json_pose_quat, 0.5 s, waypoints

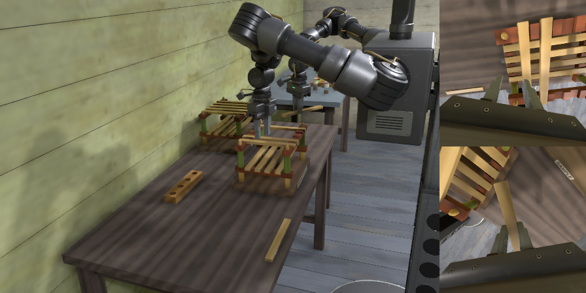R 449 -306 213, 3 -4 -100, 80 -60 5, 21. L 470 64 230, 0 0 -100, -30 -95 0, 42. Base. Camera -25 1315 715, 44 -82 -37, -89 -45 -6
{"right": {"position": [0.449, -0.306, 0.213], "rotation": [0.026, 0.893, 0.449, 0.006], "gripper": 0.021}, "left": {"position": [0.470, 0.064, 0.230], "rotation": [0.002, -0.988, 0.152, 0.001], "gripper": 0.042}, "base": [0.000, 0.000, 0.000]}

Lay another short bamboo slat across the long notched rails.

{"right": {"position": [0.486, -0.169, 0.243], "rotation": [0.053, 0.982, 0.183, 0.005], "gripper": 0.000}, "left": {"position": [0.387, 0.202, 0.162], "rotation": [0.001, -0.905, 0.425, 0.005]}}
